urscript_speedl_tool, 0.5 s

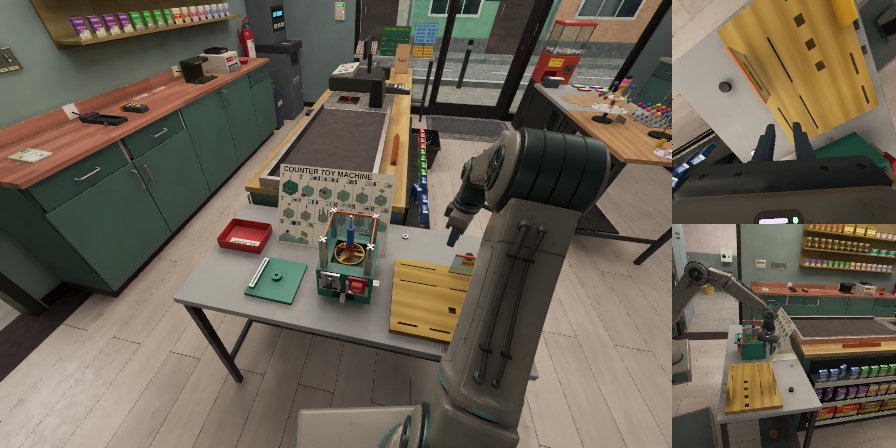R 345 560 565, 0 100 1, -62 1 -78, 24. Base. Head -1 41. Camera 734, 0 66 75, 100 0 0

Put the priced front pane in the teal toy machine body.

speedl(in_tool([0.110, -0.086, 0.060, 0.00, -0.01, -0.65]), a=5)
rq_move(198)
set_base([0.000, 0.000, 0.000])
set_head([0.00, 0.00])
